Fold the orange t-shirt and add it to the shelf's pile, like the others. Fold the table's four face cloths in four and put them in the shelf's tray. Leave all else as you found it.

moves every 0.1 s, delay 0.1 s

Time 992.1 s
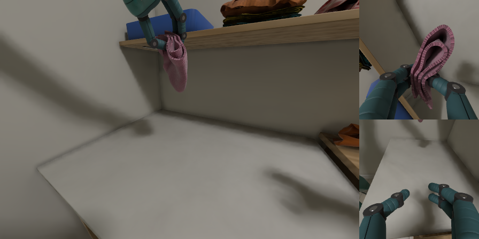C524 R587520280433557548552489585035t500473645i512526647m488525647e625458182 L497482339542564565426565484004t500514646i512492648m488493648e398449302 E526524

L499496500505508509500
L499496500505508509500
L499497500505508509500
L498497500506508508500
L498497500506508508500
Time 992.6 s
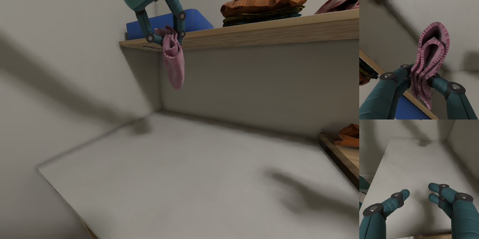C524 R587520280433557548552489585035t500473645i512526647m488525647e625458182 L496481339541564565415553502004t500514646i512492648m488493648e397447302 E526524

L499496500505508509500
L499496500505508509500
L499497500505508509500
L499497500505508509500
L499496500505508509500
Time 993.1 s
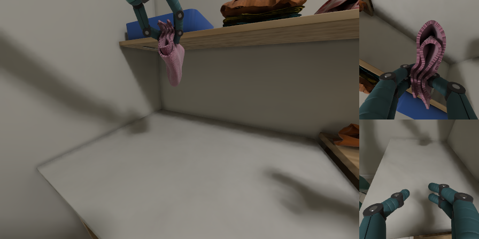C524 R587520280433557548552489585035t500473645i512526647m488525647e625458182 L495479340540564565409537519004t500514646i512492648m488494648e397446301 E526524

L499496500505508508500
L499497500505508508500
L499498500503505505500
hold
hold
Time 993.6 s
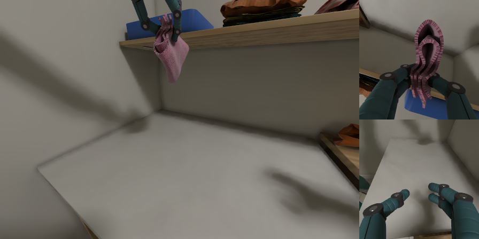C524 R587520280433557548552489585035t500473645i512526647m488525647e626458182 L495477340540564565409524533004t500514646i512492648m488494648e397445301 E526524

L500500500
hold
hold
hold
L499499500502504504500
